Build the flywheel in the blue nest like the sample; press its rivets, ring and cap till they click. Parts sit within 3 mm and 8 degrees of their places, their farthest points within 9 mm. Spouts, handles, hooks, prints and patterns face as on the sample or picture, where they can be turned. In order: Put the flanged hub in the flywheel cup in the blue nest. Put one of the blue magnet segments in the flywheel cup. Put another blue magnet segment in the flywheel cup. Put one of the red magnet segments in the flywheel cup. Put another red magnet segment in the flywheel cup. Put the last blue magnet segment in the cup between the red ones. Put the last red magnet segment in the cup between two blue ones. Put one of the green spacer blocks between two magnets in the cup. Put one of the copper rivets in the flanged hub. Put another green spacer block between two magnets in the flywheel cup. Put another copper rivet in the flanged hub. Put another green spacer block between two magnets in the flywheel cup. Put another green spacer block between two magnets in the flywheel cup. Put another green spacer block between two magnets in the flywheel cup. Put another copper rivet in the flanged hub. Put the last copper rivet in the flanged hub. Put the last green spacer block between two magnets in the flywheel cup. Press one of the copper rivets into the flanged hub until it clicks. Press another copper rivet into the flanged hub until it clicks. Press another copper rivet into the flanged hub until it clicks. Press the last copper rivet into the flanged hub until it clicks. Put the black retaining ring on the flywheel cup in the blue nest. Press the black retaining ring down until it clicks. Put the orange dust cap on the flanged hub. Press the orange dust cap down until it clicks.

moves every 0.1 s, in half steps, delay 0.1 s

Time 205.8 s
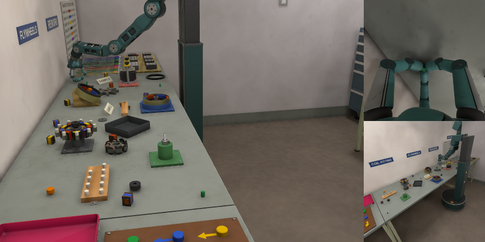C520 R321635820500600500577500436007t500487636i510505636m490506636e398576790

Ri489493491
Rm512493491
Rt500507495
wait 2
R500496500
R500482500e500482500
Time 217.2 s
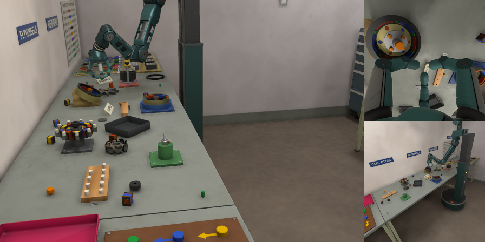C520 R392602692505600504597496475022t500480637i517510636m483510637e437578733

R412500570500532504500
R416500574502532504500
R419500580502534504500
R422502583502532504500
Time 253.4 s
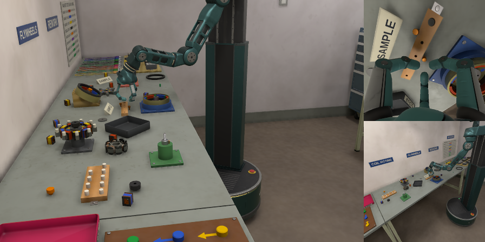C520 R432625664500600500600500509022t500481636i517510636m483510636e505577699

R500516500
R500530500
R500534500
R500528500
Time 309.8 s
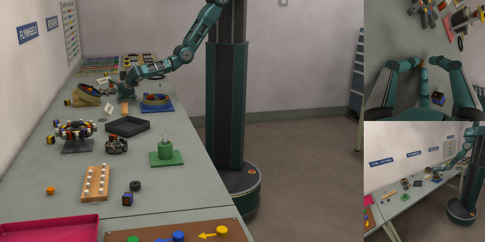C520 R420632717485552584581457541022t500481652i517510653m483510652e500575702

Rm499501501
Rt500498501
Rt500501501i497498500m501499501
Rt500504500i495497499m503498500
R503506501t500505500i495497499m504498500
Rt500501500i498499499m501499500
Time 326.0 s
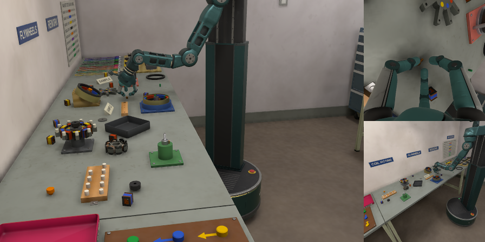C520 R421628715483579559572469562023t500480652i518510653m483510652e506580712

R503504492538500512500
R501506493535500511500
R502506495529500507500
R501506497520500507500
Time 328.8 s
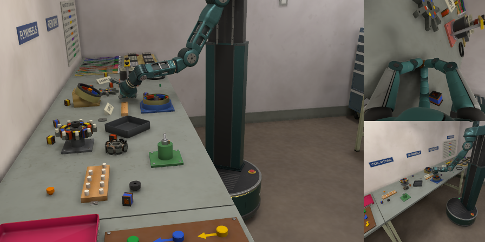C520 R421630715477554581575458550008t500486652i508504650m488507652e506579705

R499462483466504491500
R499468477463504490500t500503499i499500500m504497498
R499476472463506490500m504498498
R500480470463506490500
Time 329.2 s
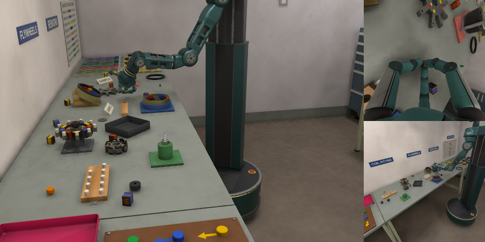C520 R421623710483574565574466558007t500486652i508504650m488507652e506579707

R502484469463506490500
R503486471462504492500
R503488471462506492500
R502490469462506492500
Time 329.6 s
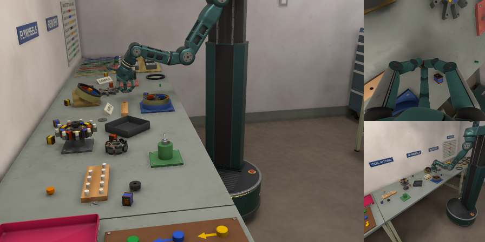C520 R422620703490589544575478563007t500486652i507504650m488507652e502578709

R501492467462506492500
R501496467462504492500
R502498469462504492500
R504498468462504492500
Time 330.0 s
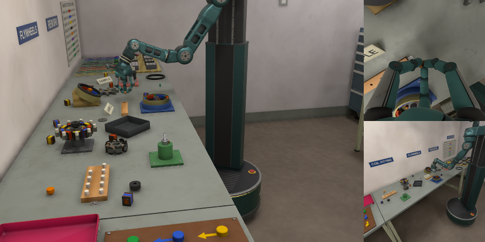C520 R422619696496598518576491564007t500486652i507504650m488507652e500577712

R503500466462504492500
R503502466462506492500
R501506467461506495500
R504508468461506495500
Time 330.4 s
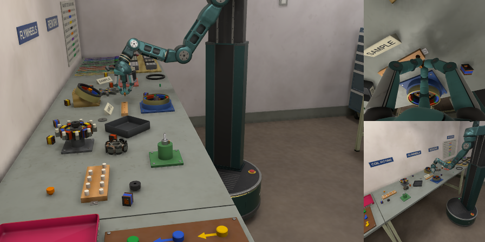C520 R423619688502600491578504562007t500486652i507504650m488507652e499577715

R504508468461504495500
R505508470461504495500
R504512472462504497500
R503512475464506496500
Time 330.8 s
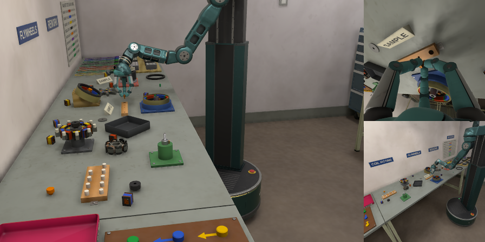C520 R424621680505593464581518556007t500486652i507504650m488507652e500578718

R502510480471504497500
R503508486478502499500
R501504491
R501502497496502500500
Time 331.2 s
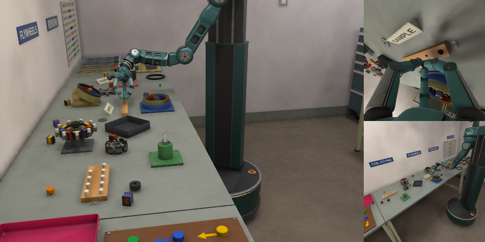C520 R424623676505584447582527550007t500486652i507504650m488507652e502579720

hold
R500500500500500500500
hold
Rm503497498
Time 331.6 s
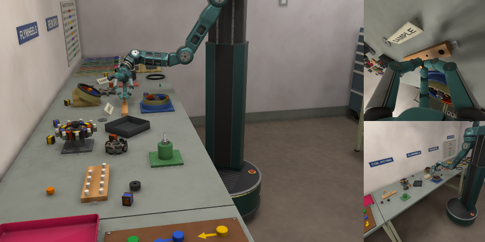C520 R424623676505584446582527550007t500486652i507504650m488507652e502579721

Rm503497498
Rm502497498
R500502500m502497498
R502510499m502497499
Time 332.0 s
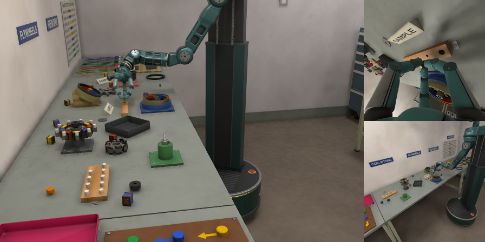C520 R424623676505584446582527550007t500486652i507504650m488507652e502579721

R501518497m503497499
R501520497m503497499
R499514498m503497498
R500508500m503497498
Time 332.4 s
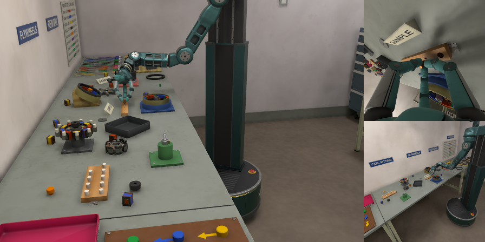C520 R424626676505584446582527550007t500486652i507504650m488507652e502579720

R500506500m503497498
Rm503497498
Rm503497498
Rm503497498
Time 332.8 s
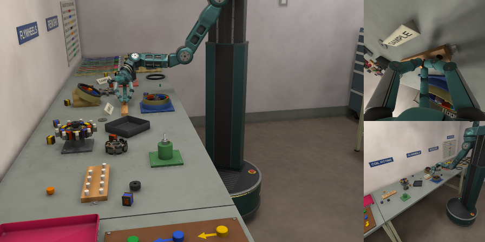C520 R424627676505584446582527550007t500486652i507504650m488507652e501579720

Rt500504498m503497498
Rm503497498
Rm503497499
Rt500503499m503497499
Rm503496498
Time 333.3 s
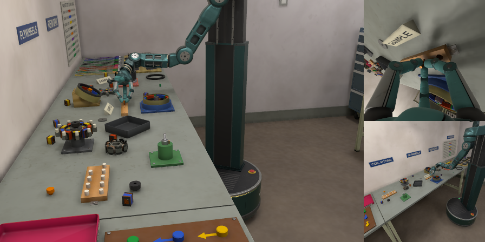C520 R424627676505584446582527550007t500487652i507504650m488507652e501579720

Rm503496498
R500502500m503496498
R499504498m503497498
R499504498502500499500m503497498
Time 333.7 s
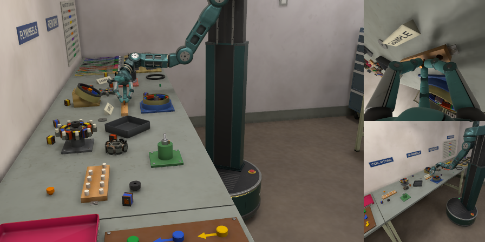C520 R424627676505584446582527550007t500487652i507504650m488507652e501579720

R501506497504500500500m503497498
R501504497513500501500m503497498
R500504496518500501500m503497498
R500500496513500501500m503497498
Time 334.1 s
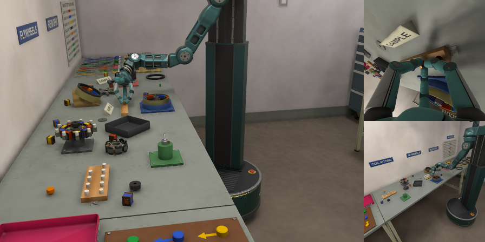C520 R424629675505586450582525551007t500487652i507504650m488507652e501579720

R499500498m503497498
Rm503497498
Rm503497498
Rt500503499m502497499
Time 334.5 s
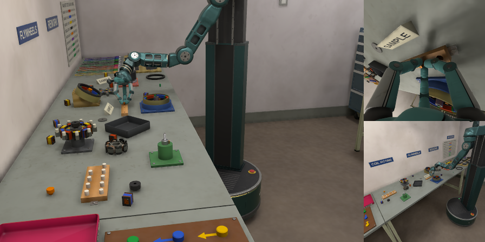C520 R424629675505589455582522552007t500487652i507504650m488507652e501578718

R500502500t500501500m501499500
Rt500499500m499500500
R502502499t500498500i501501500m499501500
Ri503501500m498501499
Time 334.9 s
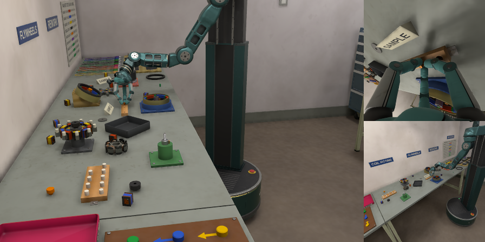C520 R424629675505589455582522552008t500486653i507504650m488507652e501578718

R500498500t500498500i503502501m498501500
R500496500t500498500i504502501
R500492500
R500490500i503502501
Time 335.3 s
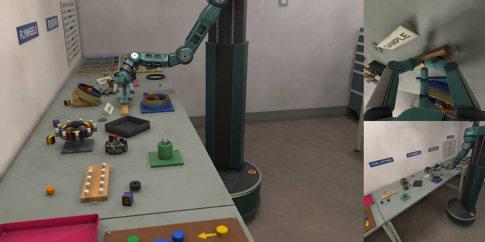C520 R424629675505589455582522552013t500483652i509505650m486508652e501578718

R500492500t500499500i503502501
Ri504502501m499501500
Ri503502501
Ri503502501
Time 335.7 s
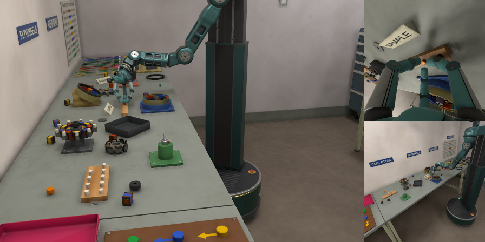C520 R424627675505589455582522552017t500482652i513508651m485509652e501578718

R500498500
R500484500i501501501
R500470500503498501500
R501470497508488503500
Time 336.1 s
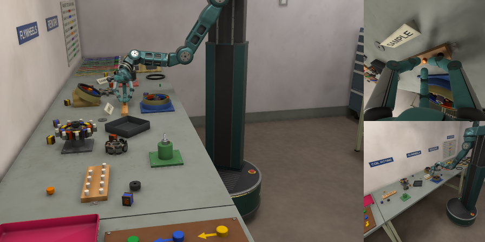C520 R424625675505589455582522552020t500482652i516509652m484509652e501578718

R500476496514476507500
R500480494515470509500
R500482494516470508500
R501484493516470508500
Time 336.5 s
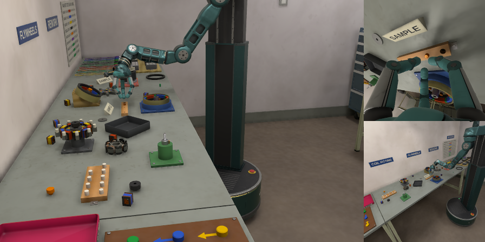C520 R424621674507593464571521567020t500482652i516509652m484509652e499576717

R502484495517470510500
R500486496517468510500
R502488495516468508500
R502490495516470508500
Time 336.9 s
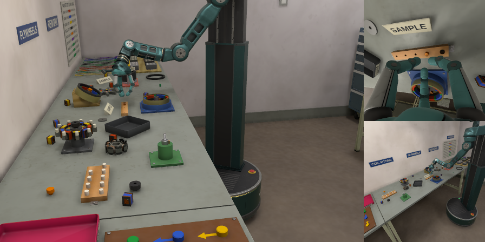C520 R424618674507597478553515583020t500482652i516509652m484509652e495573714

R502492495516470508500
R501492493516470508500
R500494494516470508500
R502496495516470508500
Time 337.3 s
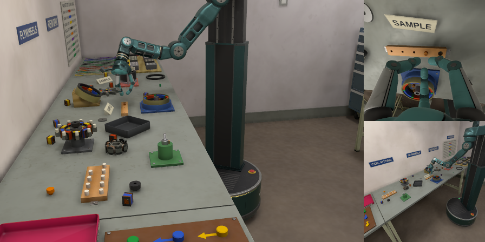C520 R425616673504600491533507594020t500482652i516509652m484509652e492571711

R502498495515472509500
R501500497510482504500
hold
hold
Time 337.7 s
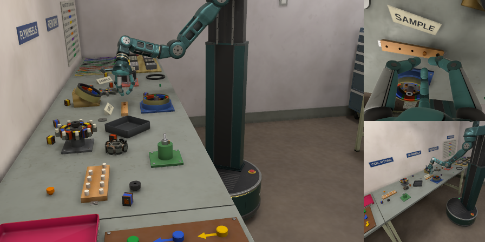C520 R425616672500600500517500598020t500482652i516509652m484509652e490569708

hold
Rt500496501i503502501m497502501
Rt500481505i516509505m483510505
Rt500458506i537521506m463521506
Rt500445500i548528500m452528500
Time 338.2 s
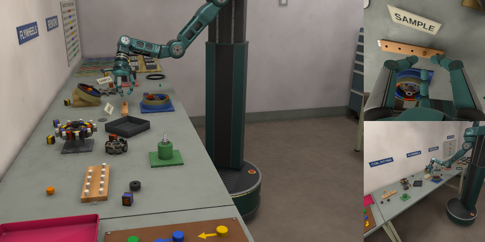C520 R425616672501600500518500598042t500470656i525515656m475515656e490568708

Rt500458495i541524495m459524495
Rt500474494
hold
hold
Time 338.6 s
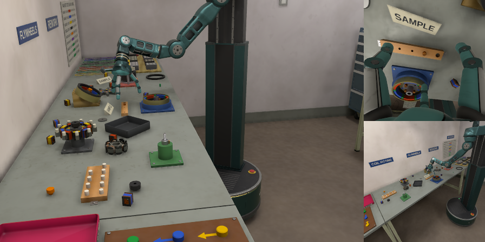C520 R425616672501600500518500598147t500418653i571541654m429541653e490568708

hold
hold
R506500519t500511500i496497500m505497500
R513500542t500513500i491495500m509495500
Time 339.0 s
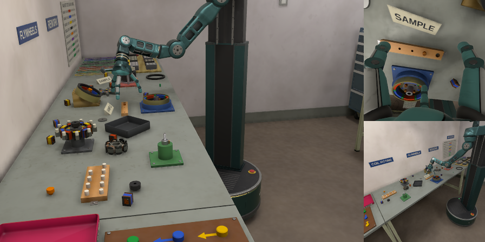C520 R425616672501600500518500598148t500415653i573542653m427542653e490568708

R521500569498502501500t500511499i491495499m510494499
R525500585t500507499i492495499m509495499
R523500575500502500500t500505500i491495500m510494500
R518500553t500504500i490494500m511494500
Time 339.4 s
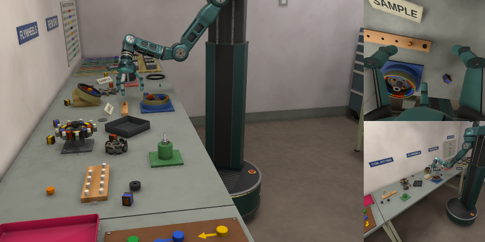C520 R429616687500600499519501598123t500431652i561535653m440535652e495574714

R509500527t500505500i490494500m511494500
Rt500507500i490494500m511494500
Rt500508500i490494500m511494500
Rt500508500i490494500m511494499
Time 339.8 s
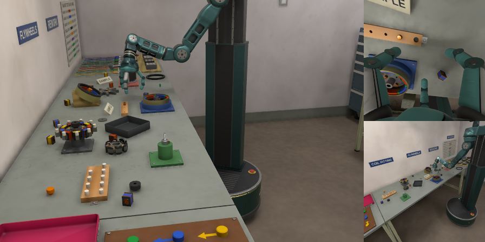C520 R431616692500600500519500598098t500438653i549528653m453527652e497576718

Rt500508500i490494498m510494495
Rt500509500i490494493m510494490
Rt500509500i490494488m511494486
Rt500511497i489494486m510494489
